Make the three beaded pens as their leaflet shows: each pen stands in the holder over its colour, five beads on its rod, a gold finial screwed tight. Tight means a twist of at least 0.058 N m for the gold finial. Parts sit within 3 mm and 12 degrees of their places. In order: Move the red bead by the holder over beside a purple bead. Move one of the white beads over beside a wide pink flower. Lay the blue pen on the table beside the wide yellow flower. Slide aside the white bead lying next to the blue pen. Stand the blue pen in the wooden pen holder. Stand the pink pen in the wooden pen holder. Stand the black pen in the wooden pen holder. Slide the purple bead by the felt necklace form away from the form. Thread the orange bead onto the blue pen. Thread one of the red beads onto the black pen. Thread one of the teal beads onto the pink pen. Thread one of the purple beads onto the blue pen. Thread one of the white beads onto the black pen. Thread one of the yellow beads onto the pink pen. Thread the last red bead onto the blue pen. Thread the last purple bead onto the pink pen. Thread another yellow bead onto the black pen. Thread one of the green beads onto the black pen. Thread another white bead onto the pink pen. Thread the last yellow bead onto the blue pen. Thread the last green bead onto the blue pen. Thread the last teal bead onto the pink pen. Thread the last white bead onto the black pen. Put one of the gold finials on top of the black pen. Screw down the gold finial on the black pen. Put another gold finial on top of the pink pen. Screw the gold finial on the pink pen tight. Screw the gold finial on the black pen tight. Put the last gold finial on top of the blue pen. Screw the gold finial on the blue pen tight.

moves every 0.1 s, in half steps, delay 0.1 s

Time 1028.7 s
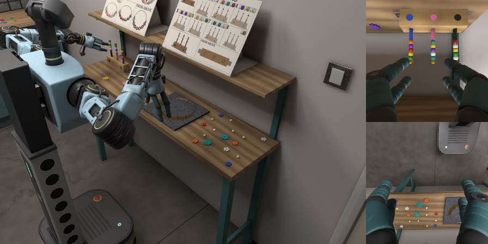C536 R472659492500600500434500575111t519434631i519566631m481566631r481434631e451632424 L378682701566547559433500575057t519537631i519463631m481463631r481537631e289639616

hold
hold
hold
hold
hold
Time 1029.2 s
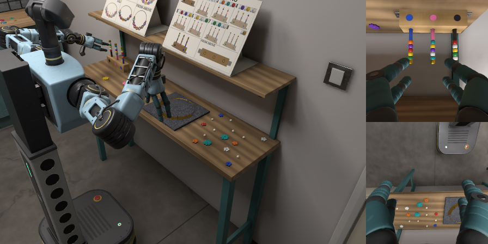C536 R472659492500600500434500575111t519434631i519566631m481566631r481434631e451632424 L378682701566547559433500574057t519537631i519463631m481463631r481537631e289639616

hold
hold
hold
hold
hold
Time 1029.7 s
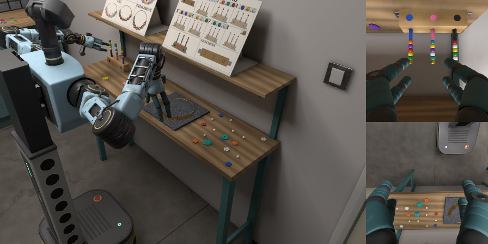C536 R472659492500600500434500575111t519434631i519566631m481566631r481434631e451632424 L378682701566547559433500574057t519537631i519463631m481463631r481537631e289639616

done
